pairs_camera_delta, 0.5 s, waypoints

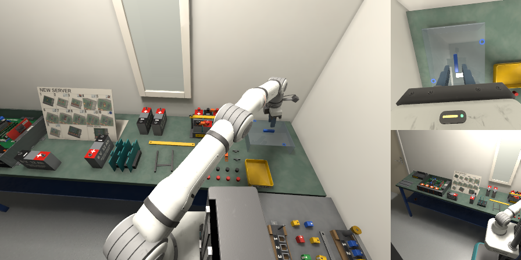R 407 -40 865, 23 69 68, -8 71 -70, 30. Base. Head -90 46. Camera 737, 0 -70 -72

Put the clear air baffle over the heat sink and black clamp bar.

position x=+3 y=+38 z=+41 rotation rx=+0.0 ry=+0.1 rz=-0.7 | base forward=+0 left=+0 turn_left=+0.0
